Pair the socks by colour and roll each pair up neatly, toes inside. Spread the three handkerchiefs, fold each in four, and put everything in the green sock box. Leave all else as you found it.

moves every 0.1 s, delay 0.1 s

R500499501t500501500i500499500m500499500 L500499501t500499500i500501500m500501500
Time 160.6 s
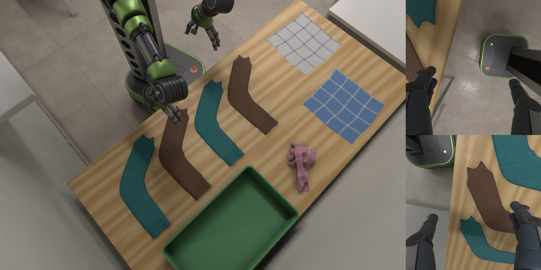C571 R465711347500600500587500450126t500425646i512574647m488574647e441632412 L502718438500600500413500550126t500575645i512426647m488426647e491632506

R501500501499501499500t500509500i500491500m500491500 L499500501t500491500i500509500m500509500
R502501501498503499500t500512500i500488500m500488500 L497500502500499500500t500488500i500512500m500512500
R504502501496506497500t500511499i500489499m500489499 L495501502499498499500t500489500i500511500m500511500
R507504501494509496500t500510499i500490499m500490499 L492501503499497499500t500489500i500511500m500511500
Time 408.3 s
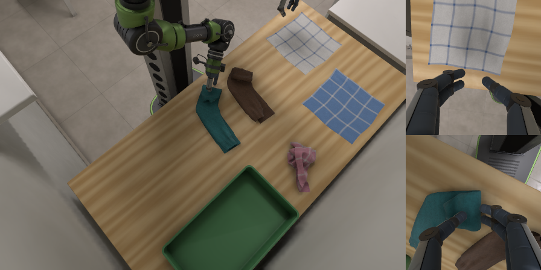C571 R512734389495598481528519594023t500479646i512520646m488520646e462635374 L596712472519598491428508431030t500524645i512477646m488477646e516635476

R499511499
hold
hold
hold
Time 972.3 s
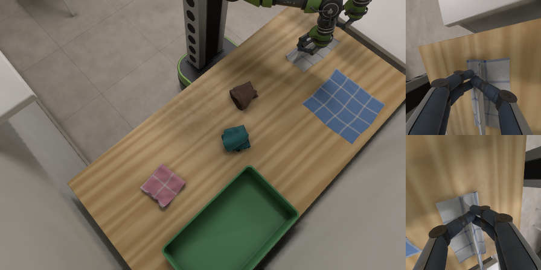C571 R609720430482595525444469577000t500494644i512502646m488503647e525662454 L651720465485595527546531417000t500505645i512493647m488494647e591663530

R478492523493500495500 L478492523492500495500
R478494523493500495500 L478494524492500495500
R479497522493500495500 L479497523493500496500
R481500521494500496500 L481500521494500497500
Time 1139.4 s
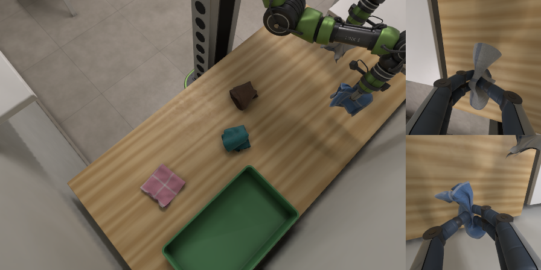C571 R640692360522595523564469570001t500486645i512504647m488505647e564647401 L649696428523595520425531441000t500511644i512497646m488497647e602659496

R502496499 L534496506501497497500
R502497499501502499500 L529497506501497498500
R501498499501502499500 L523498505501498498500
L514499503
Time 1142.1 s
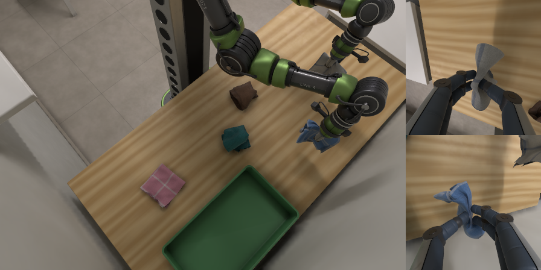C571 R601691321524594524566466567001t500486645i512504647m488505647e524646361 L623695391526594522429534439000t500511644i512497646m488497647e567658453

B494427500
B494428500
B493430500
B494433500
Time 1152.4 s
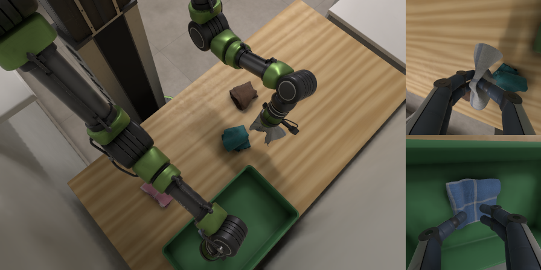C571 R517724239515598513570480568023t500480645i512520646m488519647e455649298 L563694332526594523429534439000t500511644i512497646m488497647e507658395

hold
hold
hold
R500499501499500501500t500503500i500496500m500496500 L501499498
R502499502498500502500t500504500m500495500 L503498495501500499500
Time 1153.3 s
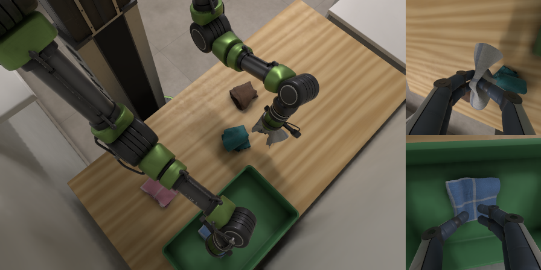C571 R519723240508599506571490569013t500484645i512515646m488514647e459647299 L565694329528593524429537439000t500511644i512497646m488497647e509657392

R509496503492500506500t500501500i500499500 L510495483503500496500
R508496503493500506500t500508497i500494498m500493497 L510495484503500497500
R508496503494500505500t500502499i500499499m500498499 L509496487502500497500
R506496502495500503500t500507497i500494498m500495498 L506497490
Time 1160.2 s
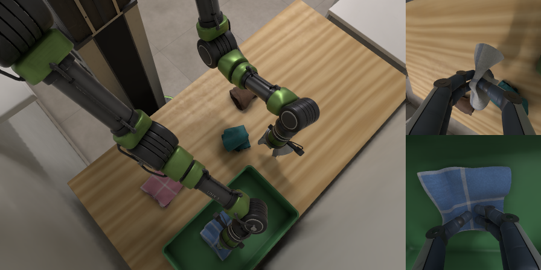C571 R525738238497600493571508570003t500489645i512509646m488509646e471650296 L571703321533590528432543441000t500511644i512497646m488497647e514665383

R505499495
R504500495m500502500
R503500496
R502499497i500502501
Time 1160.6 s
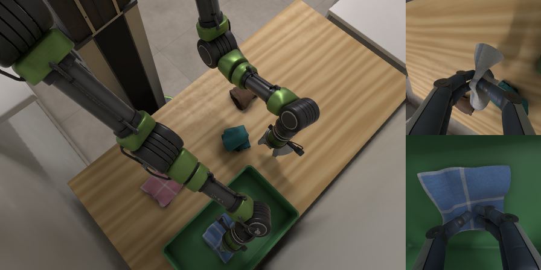C571 R528738236497600493571507570003t500489645i512509646m488509647e475647294 L571703321533590528432543441000t500511644i512497646m488497647e514665383

Rm500502501
hold
hold
hold
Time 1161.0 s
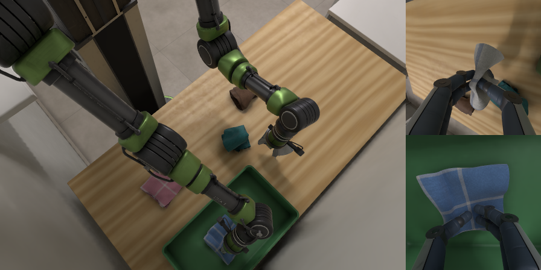C571 R528738235497600493571507570004t500489645i512509646m488511647e477645293 L571703321533590528432543441000t500511644i512497646m488497647e514665383

Ri500502501
hold
R498500500502500499500t500491500i500512501m500510500
R497500499504500499500t500482501i500523501m500521500
R495500497505500499500t500476500i500535499m500531499
R495500497504500499500t500480500i500536498m500533498
R495500498t500487500i500530497m500527497
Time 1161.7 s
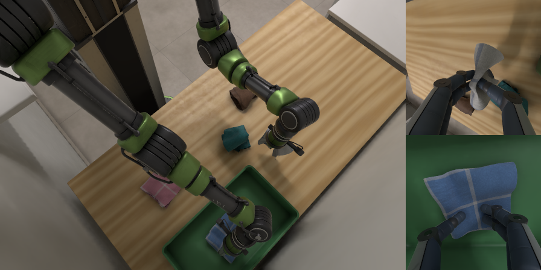C571 R528738234498600497572504570045t500470646i512532646m488532646e476644291 L571703321533590528432543441000t500511644i512497646m488497647e514665383

R496500498t500493500i500519497
R495499498t500494500i500509498
R495499498t500505499i500496501m500496501
R495499498501500499500t500515497i500483502m500484502
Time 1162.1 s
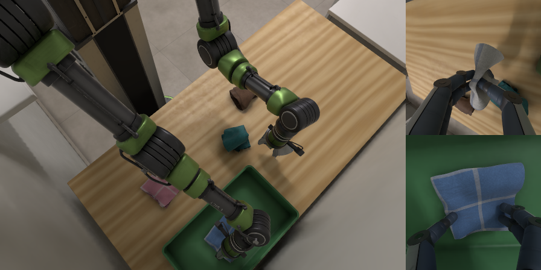C571 R527738233498600498572503570076t500461645i512555643m488553644e475645291 L571703321533590528432543441000t500511644i512497646m488497647e514665383

R496499498t500524494i500475501m500476501
R496500498t500523493i500476499m500476499
R496501498t500513497i500484499m500484499
R495500498t500504501i500493500m500492500
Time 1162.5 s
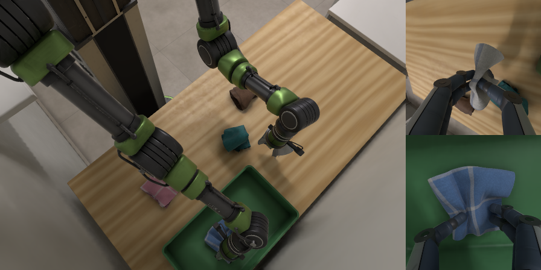C571 R526738233499600499572501570026t500486639i512530644m488529645e474645290 L571703321533590528432543441000t500511644i512497646m488497647e514665383

R495500498t500499504
R495500498t500498503i500499501m500500501
R495500498t500498503i500500501
R495500498t500498502m500501501
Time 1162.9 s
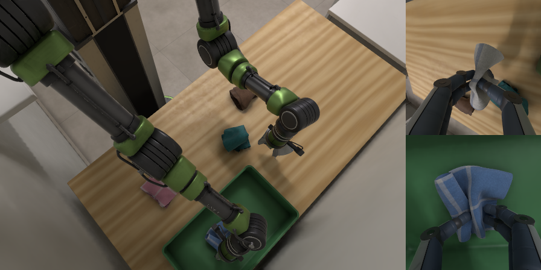C571 R525738232499600499572501570022t500486642i512527645m488524645e474646290 L571703321533590528432543441000t500511644i512497646m488497647e514665383

R495500498t500498501i500500501m500501501
R496501498t500498501
R496501499500500500500i500500501
R496500499i500500501m500501501
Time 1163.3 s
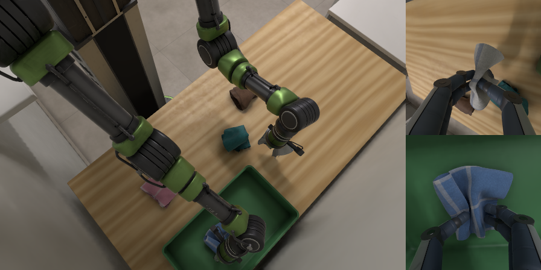C571 R524738230500600499572501570026t500484644i512528646m488526646e473646289 L571703321533590528432543441000t500511644i512497646m488497647e514665383

Rt500499501
hold
R498501501
hold
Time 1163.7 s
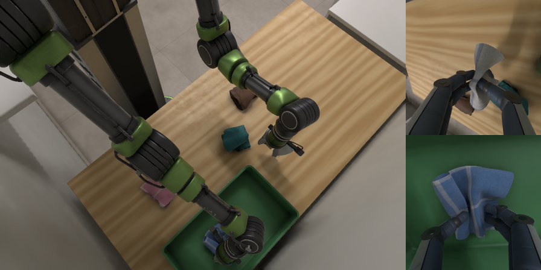C571 R523738230500600499572501570028t500483645i512529646m488527646e472646290 L571703321533590528432543441000t500511644i512497646m488497647e514665383

hold
R499499501500500500500
hold
hold
Rm500499500
R499499501
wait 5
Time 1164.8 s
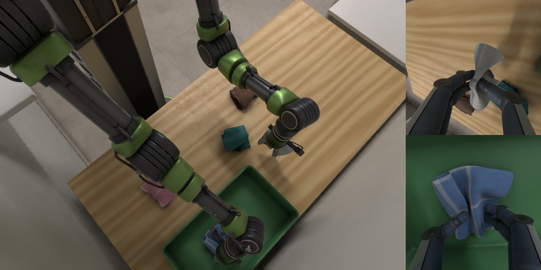C571 R523738230500600500572500570027t500483645i512528646m488526647e472647290 L571703321533590528432543441000t500511644i512497646m488497647e514665383

Ri500499500
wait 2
Rt500499500i500501500m500501500
R498500501t500490501i500505500m500506500
R498501502t500479500i500511500m500513500
Rt500477500i500513500m500515500
Rt500480499i500512500m500513500
Rt500486499i500510500m500511500
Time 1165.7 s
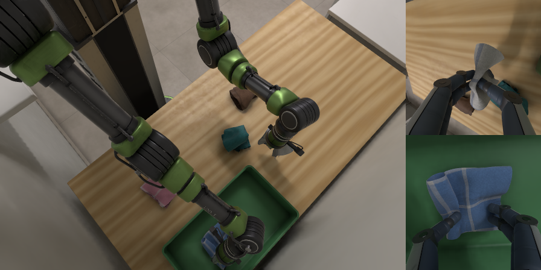C571 R523738230500600499572500570053t500466646i512536646m488535646e472647290 L571703321533590528432543441000t500511644i512497646m488497647e514665383

Rt500491499i500507500m500508500
Rt500499500m500506500
Ri500502500m500502500
Rt500508500i500494500m500495500
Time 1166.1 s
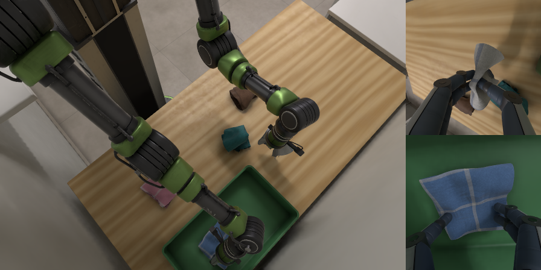C571 R523738230500600500572500570074t500454645i512545646m488545646e472647290 L571703321533590528432543441000t500511644i512497646m488497647e514665383

Rt500513499i500489500m500489500
Rt500516498i500486499m500486499
Rt500511499m500488499
R498499501t500506500i500492500m500492500
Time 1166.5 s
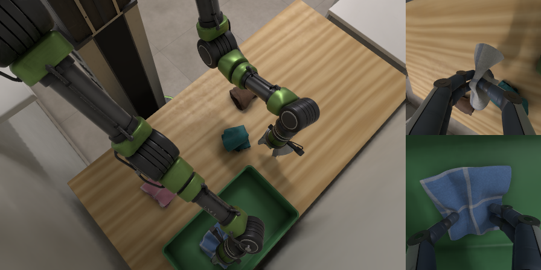C571 R523738230500600500572500570049t500467644i512534645m488534646e472647290 L571703321533590528432543441000t500511644i512497646m488497647e514665383

Ri500494500m500495500
Ri500496501
R499499501t500500501
Rm500499501
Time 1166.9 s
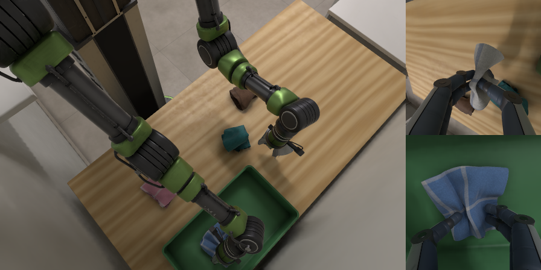C571 R523738230500600500572500570040t500471645i512528646m488527646e472647290 L571703321533590528432543441000t500511644i512497646m488497647e514665383

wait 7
R499499501
R499498501t500499500
hold
hold
R499498501
hold
R499497501
hold
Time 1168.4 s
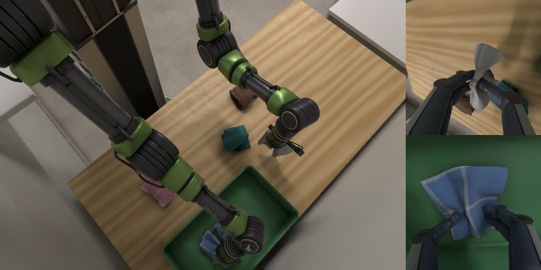C571 R523737230500600499572501570040t500470645i512527646m488527646e472647290 L571703321533590528432543441000t500511644i512497646m488497647e514665383

hold
R499498501
R499497501
R499496501
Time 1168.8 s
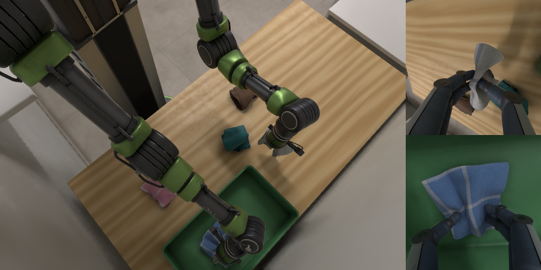C571 R523737230500600499572501570040t500470645i512527646m488527646e471647290 L571703321533590528432543441000t500511644i512497646m488497647e514665383

R498495501
R498491502
R497488503t500497500i500505500m500505500
R496483504t500489500i500514500m500513500
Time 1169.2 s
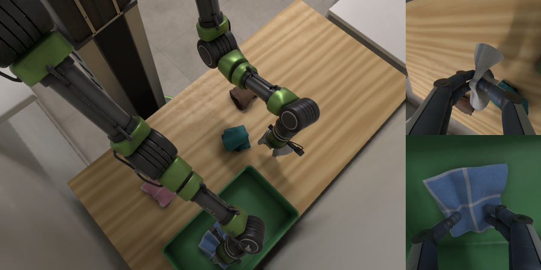C571 R523735230500600499572501570042t500469645i512528646m488528646e470649291 L571703321533590528432543441000t500511644i512497646m488497647e514665383

R494481506t500488500i500514500m500514500
R493480508
R492481509
R493485508
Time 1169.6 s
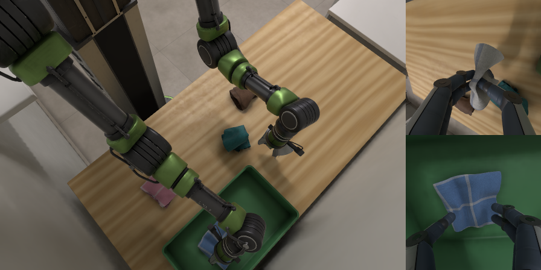C571 R521729232500600499572501570066t500458645i512541646m488541647e466653294 L571703321533590528432543441000t500511644i512497646m488497647e514665383

R494490506
hold
R498497502
hold
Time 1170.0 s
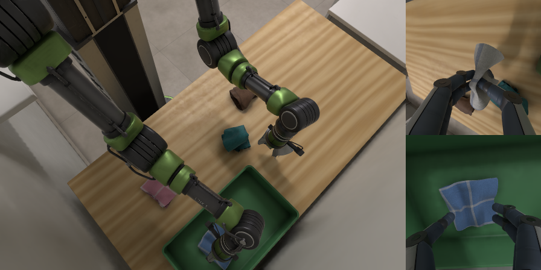C571 R520726234500600499572501570067t500457645i512541646m488542646e463655297 L571703321533590528432543441000t500511644i512497646m488497647e514665383

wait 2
R497492504499500498500t500509500i500491500m500492500
R494485507499499496500t500503500i500498500m500498500
R489477512499499493500t500511499i500492500m500492500
R485474517499499491500t500505500m500495500
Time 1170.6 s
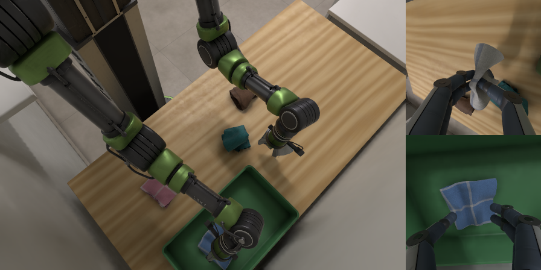C571 R519724235502600499571500570058t500462645i512537646m488538647e461657298 L571703321533590528432543441000t500511644i512497646m488497647e514665383

R480478522499499491500t500505500m500495500
R477484526499499493500t500503501i500495500m500495500
R474491529500498495500t500507499i500495499m500494499
R472494532500498497500t500516496i500488498m500487498
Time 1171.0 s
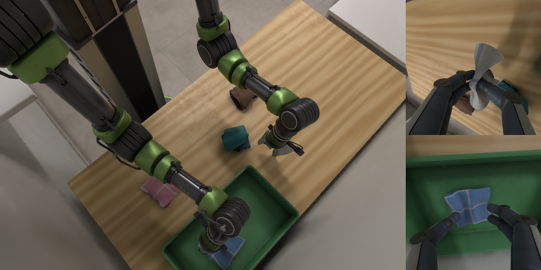C571 R514717241512599497570494571047t500468645i512532646m488532647e450664306 L571703321533590528432543441000t500511644i512497646m488497647e514665383

R469496534500498497500t500503500i500498500m500497500
R468497536t500494502i500502501m500502501
R468499536500498498500t500491502m500505501
R469500535
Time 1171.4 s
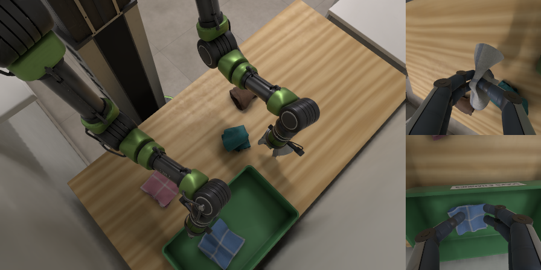C571 R504715252516599497568491572035t500474645i512527646m488526646e437669316 L571703321533590528432543441000t500511644i512497646m488497647e514665383

R471504534500498501500
R472507534500498503500
R473512534499498504500
R473514534499498503500
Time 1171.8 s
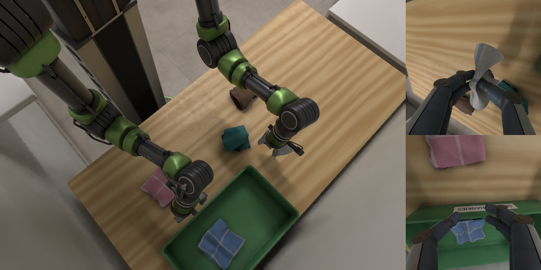C571 R494716264515599497567492574042t500469645i512529646m488529647e425671325 L571703321533590528432544441000t500511644i512497646m488497647e514665383

R474515534499498503500
R474515534500498503500
R474516533500498504500
R474516532500499505500
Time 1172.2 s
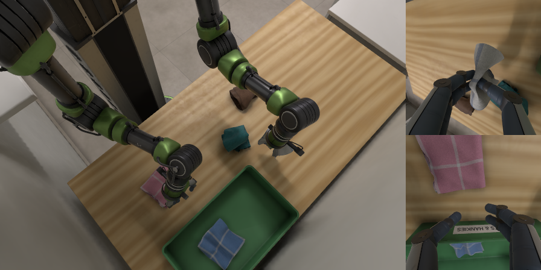C571 R485721276512599497565495576042t500469645i512529646m488529647e414671331 L571703321533590528432543441000t500511644i512497646m488497647e514665383

R476516531500499505500
R478515529500499504500
R481513524500499503500
R485511518500499503500
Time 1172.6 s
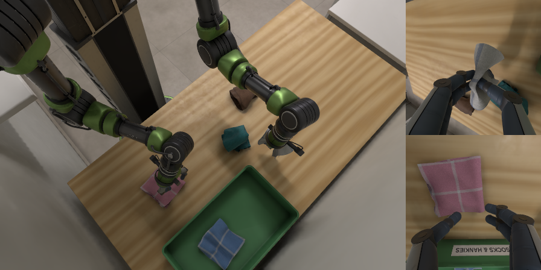C571 R476727287506600496564499577042t500469645i512529646m488529647e403669334 L571703321533590528432543441000t500511644i512497646m488497647e514665383

R491506511
hold
hold
hold
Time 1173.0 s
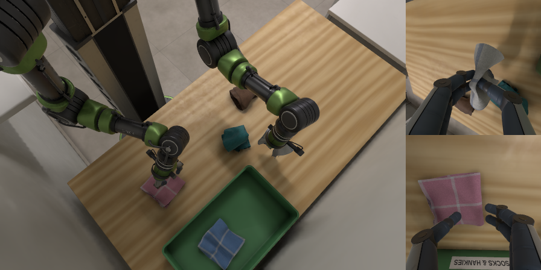C571 R473729291503600496564501577042t500469645i512529646m488529647e401669334 L571703321533590528432544441000t500511644i512497646m488497647e514665383

R498501502
R497503503501500501500
R495507504501499503500
R495509504502499504500
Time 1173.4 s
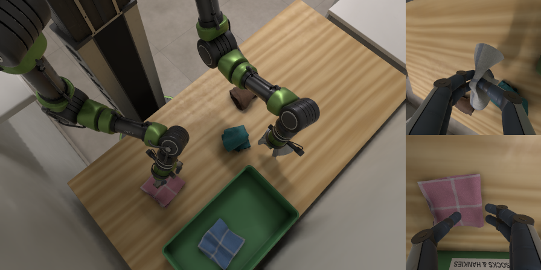C571 R472730292502600497564501577042t500469645i512529646m488529647e401669334 L571703321533590528432543441000t500511644i512497646m488497647e514665383

R496511503
R498512502501499502500
R499513501
R499513501
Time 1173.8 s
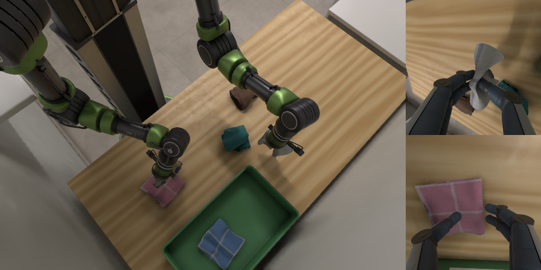C571 R471734292499600499563502578042t500469645i512529646m488529647e401669334 L571703321533590528432543441000t500511644i512497646m488497647e514665383

R500511501
R500509501
hold
hold
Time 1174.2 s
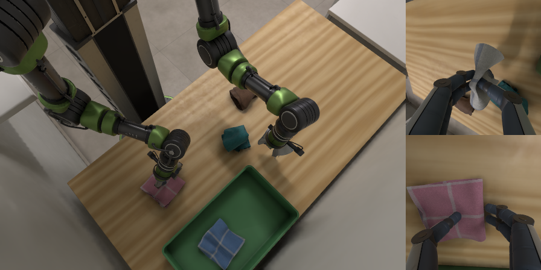C571 R472738292499600499563502578042t500469645i512529646m488529647e402669333 L571703321533590528432543441000t500511644i512497646m488497647e514665383

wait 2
R499500500
R499502500
R499503501
R499504501
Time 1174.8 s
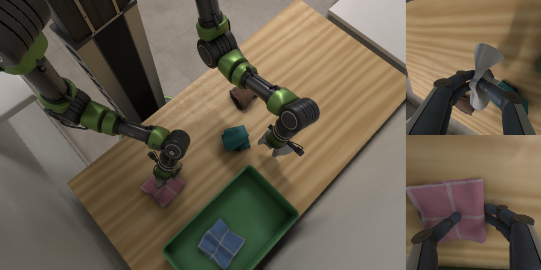C571 R471739292499600499562502578042t500469645i512529646m488529647e402669333 L571703321533590528432543441000t500511644i512497646m488497647e514665383

R500503501
R499504501
hold
hold
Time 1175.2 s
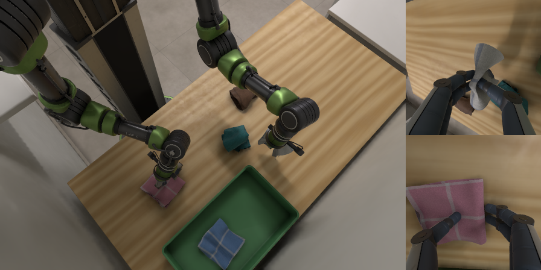C571 R472739292499600498562502578043t500469645i512529646m488529646e402669333 L571703321533590528432543441000t500511644i512497646m488497647e514665383

R499504500t500500501i500501501
Rm500501501
hold
Ri500501501
Rt500504500i500497500m500496500
R499504500t500505500i500495500m500495500
R498503500500501500500
R498502499t500505500i500495500m500495500
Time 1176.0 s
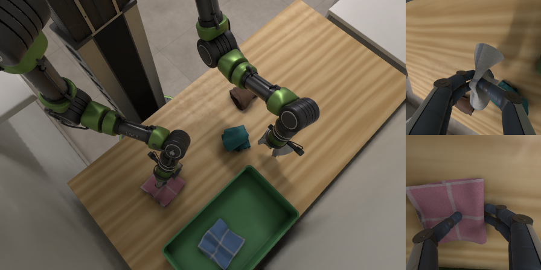C571 R472739292499600498562502578038t500471645i512527647m488526647e402669333 L571703321533590528432543441000t500511644i512497646m488497647e514665383

R497502499t500505500i500495500m500495500
R497502498t500505500i500495500m500495500
R497503498t500505500i500495500m500495500
R497503498t500505500i500495500m500495500
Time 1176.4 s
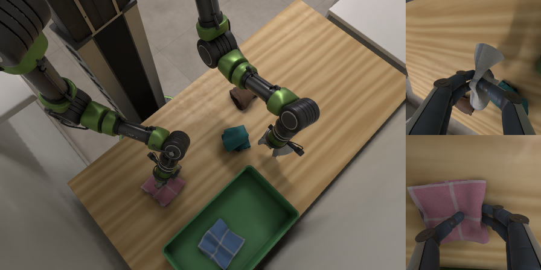C571 R471739291499600498563502578027t500476645i512521647m488520647e402669334 L571703321533590528432543441000t500511644i512497646m488497647e514665383

R497503498t500505500i500495500m500495500
R497502499500500501500i500495500m500495500
R497502499t500504500i500495500m500495500
R497503499t500504500i500495500m500495500
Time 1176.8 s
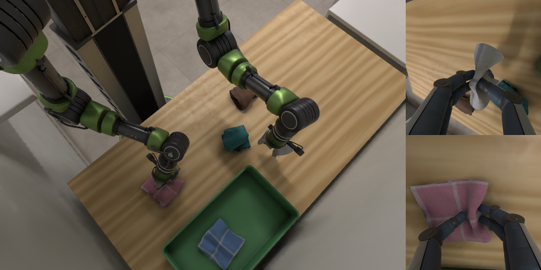C571 R470739290498600498563503578019t500480645i512516647m488516647e402669334 L571703321533590528432543441000t500511644i512497646m488497647e514665383

R496503498t500504500i500495500m500495500
R496503498500500500500t500504500i500495500m500495500
R496503498499500501500t500504500i500495500m500495500
R496502498t500504501i500495500m500494500
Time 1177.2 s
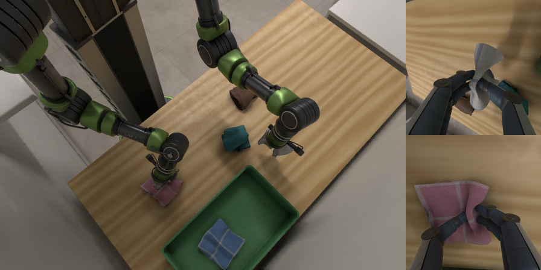C571 R470739290498600497563503578010t500484645i512511647m488512647e402669334 L571703321533590528432543441000t500511644i512497646m488497647e514665383

R496503498499500501500t500504501i500495500m500494500
R497503498499500501500t500504500i500494500m500494500
R497503499499500501500t500505500i500494500m500493500
Rt500501500i500493499m500493499
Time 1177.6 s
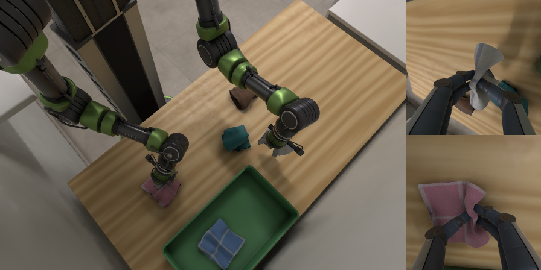C571 R469739289497600496563505578002t500488646i512507648m488507648e402669334 L571703321533590528432543441000t500511644i512497646m488497647e514665383

Rt500502500i500497499m500497499
R498503500t500512495i500489495m500490495
Rt500521489i500483491m500483491
Rt500526485i500478488m500478488
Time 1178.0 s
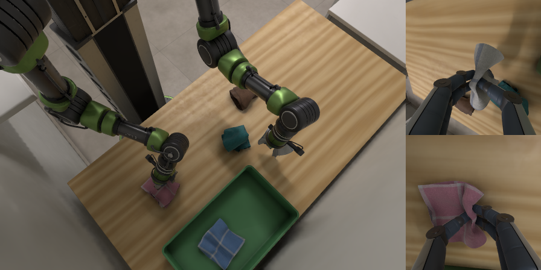C571 R469739289496600495563506578000t500490646i512505647m488505647e402669334 L571703321533590528432543441000t500511644i512497646m488497647e514665383

Rm500480489
Rt500523487
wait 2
R498499500
R497497499501500499500
R497493498502500498500
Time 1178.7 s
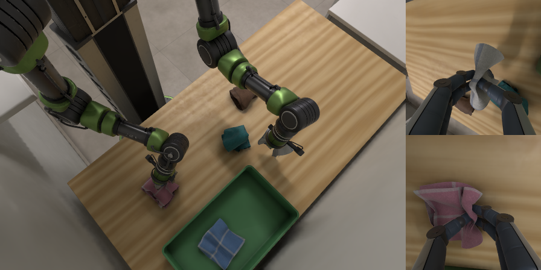C571 R469739289496600495563506578000t500492644i512505647m488504646e402669334 L571703321533590528432543441000t500511644i512497646m488497647e514665383

R497490498503500497500
R498487498504500497500
R498486498504500497500
R499485497504500496500
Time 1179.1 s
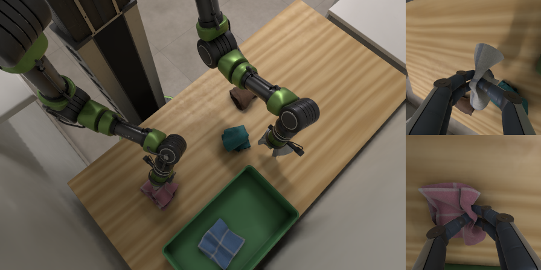C571 R468736288499600499563502578000t500492644i512504647m488504646e401669336 L571703321533590528432544441000t500511644i512497646m488497647e514665383

R499485497504501495500
R499486496504501495500
R499486497503501495500
R500486497503501495500
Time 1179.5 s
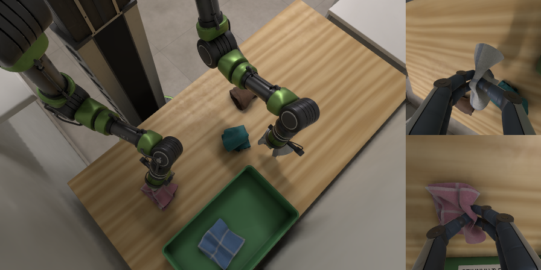C571 R468731287504600504563494577000t500492644i512504647m488504646e400668338 L571703321533590528432543441000t500511644i512497646m488497647e514665383

R500487497503501496500
R501489497502501496500
R501492498502500497500
R500495499
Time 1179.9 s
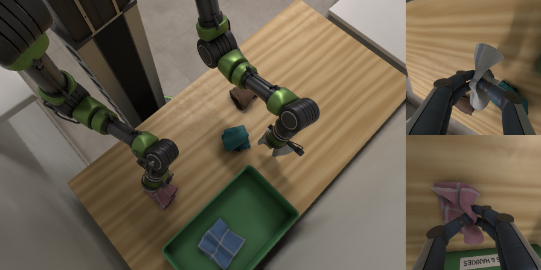C571 R468727285509599507564488576000t500492644i512504647m488504646e400668340 L571703321533590528432544441000t500511644i512497646m488497647e514665383

hold
hold
hold
R500494500500501499500
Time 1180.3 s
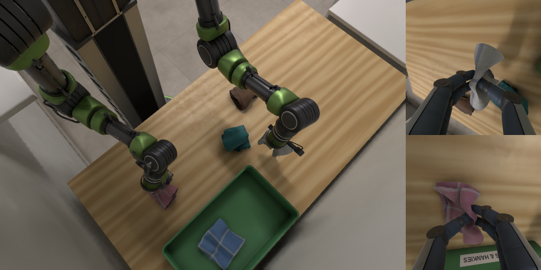C571 R468726285511599508563487576000t500492644i512504647m488504646e400668340 L571703321533590528432544441000t500511644i512497646m488497647e514665383

R501488498499501498500
R502480495499501497500
R503474493499502496500
R504470491499502495500
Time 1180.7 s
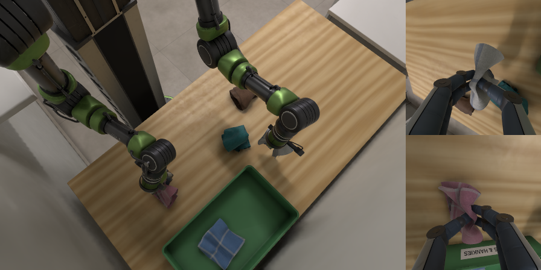C571 R469722284513599507564486576000t500492644i512504647m488504646e400668340 L571703321533590528432544441000t500511644i512497646m488497647e514665383

R506467490498502494500
R507467488498502494500
R509467487498502495500
R511466486498502496500
